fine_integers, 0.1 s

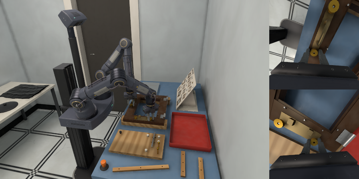R 518 -9 90, 0 0 -100, 81 59 0, 24. L 315 167 90, 0 0 -100, 96 27 0, 31. Base. Camera 705 -1111 907, -24 86 -45, 97 24 -5
51813,-885,8960,14254,27996,-1,2423,31464,16701,9001,18982,25020,74,3139,0,0,0

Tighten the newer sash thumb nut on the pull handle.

51878,-753,9090,20049,24121,87,3131,31477,16697,9051,13125,28553,63,1739,0,-12,1
